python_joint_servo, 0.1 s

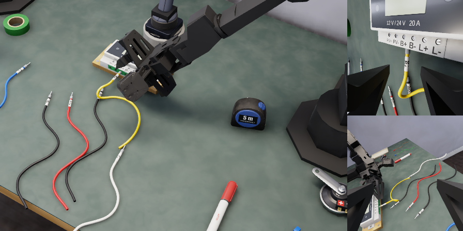R joints 7 -21 137 82 69 87, 308 -250 242, 15 95 -28, 92 -24 -32, 66. L joints 68 14 121 83 17 -9, 185 8 50, -2 -71 -70, 0 70 -71, 32. Camera 925 542 948, -58 -32 -75, -51 86 3
right.servo_j([0.124, -0.364, 2.385, 1.424, 1.199, 1.526])
right.gripper.move(0.066)
left.servo_j([1.185, 0.241, 2.115, 1.454, 0.292, -0.159])
left.gripper.move(0.032)

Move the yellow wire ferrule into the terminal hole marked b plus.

left.servo_j([1.141, 0.125, 2.154, 1.224, 0.341, 0.060])
left.gripper.move(0.040)
